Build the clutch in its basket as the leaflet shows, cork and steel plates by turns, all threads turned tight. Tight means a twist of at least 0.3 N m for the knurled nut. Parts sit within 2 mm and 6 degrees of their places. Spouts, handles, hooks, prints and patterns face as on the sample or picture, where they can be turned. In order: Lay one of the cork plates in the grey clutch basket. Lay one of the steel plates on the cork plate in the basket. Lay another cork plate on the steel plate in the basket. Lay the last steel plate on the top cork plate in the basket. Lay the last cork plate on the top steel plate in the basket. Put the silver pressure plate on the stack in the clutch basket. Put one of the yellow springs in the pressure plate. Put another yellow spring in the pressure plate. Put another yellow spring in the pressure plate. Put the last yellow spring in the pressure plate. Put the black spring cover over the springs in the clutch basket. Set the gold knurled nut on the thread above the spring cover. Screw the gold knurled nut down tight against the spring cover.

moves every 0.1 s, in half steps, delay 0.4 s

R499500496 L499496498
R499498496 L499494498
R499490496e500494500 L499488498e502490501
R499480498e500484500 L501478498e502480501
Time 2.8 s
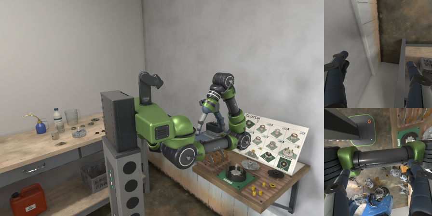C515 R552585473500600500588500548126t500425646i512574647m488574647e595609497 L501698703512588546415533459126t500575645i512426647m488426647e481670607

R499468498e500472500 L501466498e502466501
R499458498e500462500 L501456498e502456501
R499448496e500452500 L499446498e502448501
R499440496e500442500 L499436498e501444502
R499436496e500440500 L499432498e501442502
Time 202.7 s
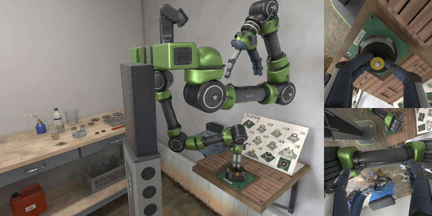C515 R577517448500600500594500535126t500425646i512574647m488574647e622541466 L601657511499600500539501592022t500520644i512482645m488481645e518624525

L496496498500580498500
L498496496498580498500i500518493
L499496494500580498500
L497496494500578498500
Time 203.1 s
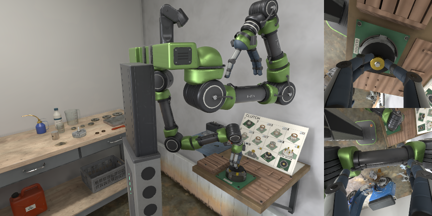C515 R577517448500600500594500535126t500425646i512574647m488574647e622541466 L601657512499600500577501564021t500520644i512485644m488481645e510626528

L496496498500568498500i500521491
L496498500498554500500
L496498500498534500500
hold
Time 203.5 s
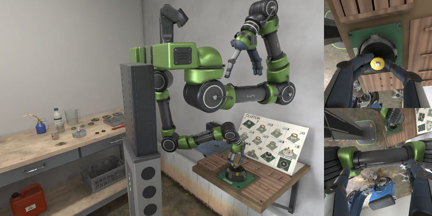C515 R577517448500600500594500535126t500425646i512574647m488574647e622541466 L602656511499600500595501531021t500520644i512483645m488482645e507626530

hold
hold
hold
Lt500476489i500517493m500517493
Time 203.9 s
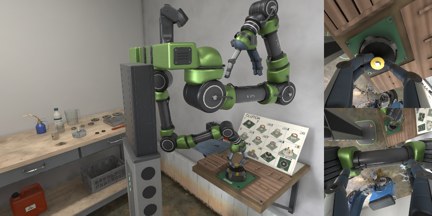C515 R577517448500600500594500535126t500425646i512574647m488574647e622541465 L602656511499600500600501504021t500520644i512482646m488482645e504626531

Lt500492497i500506498m500506498
Lt500501500i500499500m500499500
L494498499t500502500i500498500m500498500
L496498500t500502500i500497500m500497500
hold
L498498500500500500500
L498498500500486500500
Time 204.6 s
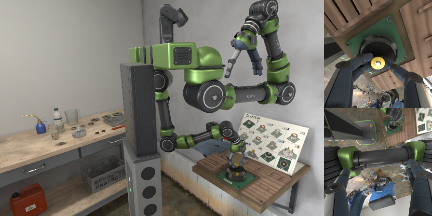C515 R577517448500600500594500535126t500425646i512574647m488574647e622541466 L601656511500600500600500503026t500523644i512480646m488480646e504627531

L498498500500470500500
L498500500502446500500
L498500500502428500500
L498498500502416498500
L498498500502412498500t500499499
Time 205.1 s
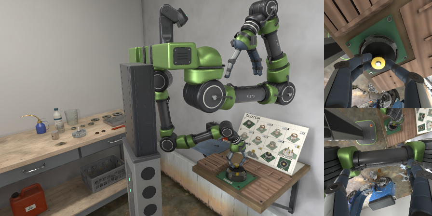C515 R577517448500600500594500535126t500425646i512574647m488574647e622541466 L601656511499600500600501506029t500525644i512478646m488478646e504626531

L498498500502410500500
L498498500500410500500
L498498500500410500500
L498498500500412500500
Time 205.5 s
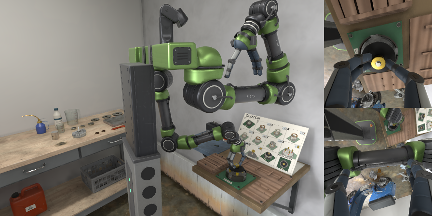C515 R577517448500600500594500535126t500425646i512574647m488574647e622541466 L601656511499600500590500544030t500525644i512478646m488478646e508626529

L498498500502424500500t500499500
L498498500502440500500
L498498500502464500500
Lt500500501
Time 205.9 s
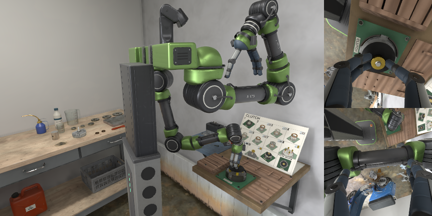C515 R577517448500600500594500535126t500425646i512574647m488574647e622541466 L601656511499600500556500583029t500524644i512478646m488478646e515624526

hold
hold
hold
L498500500498498500500t500494501i500503501m500503501
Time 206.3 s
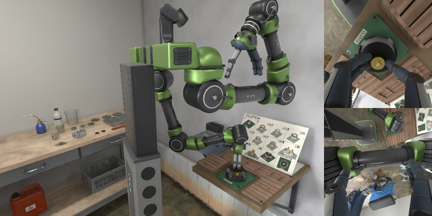C515 R577517448500600500594500535126t500425646i512574647m488574647e622541466 L601656511499600501528500596029t500524644i512478646m488478646e519623524

L500502500498496498500t500491501
Lt500502501i500504501m500503501
L498502498498500498500i500505500m500499500
L498500498498512500500t500491497i500505498m500506498
L498500500500526500500t500477491i500514494m500515494
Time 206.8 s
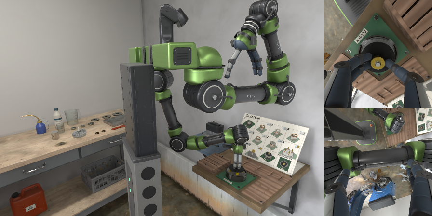C515 R577517448500600500594500535126t500425646i512574647m488574647e622541466 L601656511499600501526500597028t500523645i512479646m488479646e519623524

L498498502500546500500t500475490i500515494m500516494
L498498500500562500500t500475489i500517493m500516494
L498498500500572500500t500473488i500520492m500518493
L496498500500576500500t500471486i500523490m500520492
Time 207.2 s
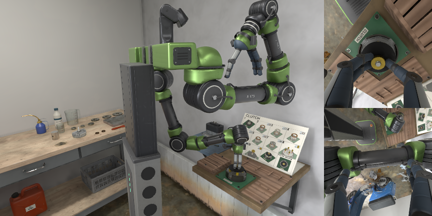C515 R577517448500600500594500535126t500425646i512574647m488574647e622541466 L601657511500600500527500596024t500523646i512482647m488481646e518623525

L496498500500578498500t500468483i500526488m500522490
L492498501500578498500t500467482i500529486m500521490
L492498503500578498500m500519491
L491498505500578500500i500530486
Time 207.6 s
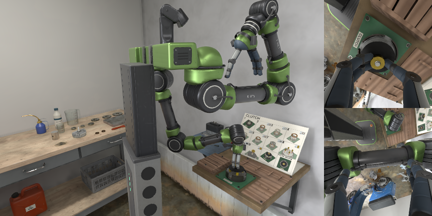C515 R577517448500600500594500535126t500425646i512574647m488574647e622541466 L602657511499600499557501582022t500521645i512481647m488483646e514625527

L489498509500578500500t500468483i500528488m500517492
L491498511500576500500
L490498513500566500500
L490498515502552498500
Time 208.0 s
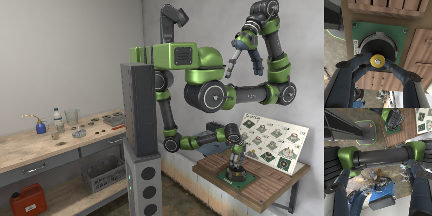C515 R577517447500600500594500535126t500425646i512574647m488574647e622541465 L603657509500600499587500550018t500519644i512479647m488489644e508626529

L490498517502532498500m500504498
hold
Lt500472485m500499501
hold
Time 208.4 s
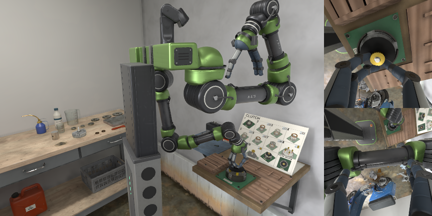C515 R577517447500600500594500535126t500425646i512574647m488574647e622541466 L602657509499600499599501516011t500516643i512477647m488500639e506626531

L492500515
hold
Lt500485494i500516495
Lt500501500i500501500m500501500
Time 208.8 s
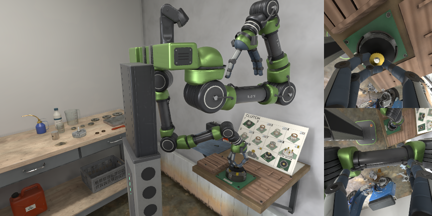C515 R577517447500600500594500535126t500425646i512574647m488574647e621541466 L602656509500600499600500502009t500516643i512476647m488505637e504627531

Lt500501500i500499500m500498500
L492500515t500502500i500498500m500497501
Lt500502500i500496500m500494501
Lt500508500i500493499m500481505
Lt500511501i500496499m500468508
Lt500507501i500500499m500460510
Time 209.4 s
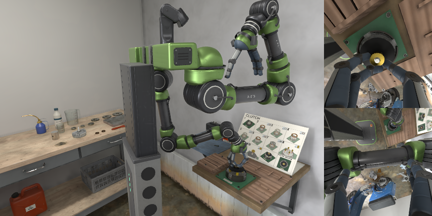C515 R577517447500600500594500535126t500425646i512574647m488574647e621541466 L602656509500600499600500501012t500519644i512475648m488505637e504627531

Lm500456510
Lm500453509
Li500502500m500450508
Li500503500m500447507
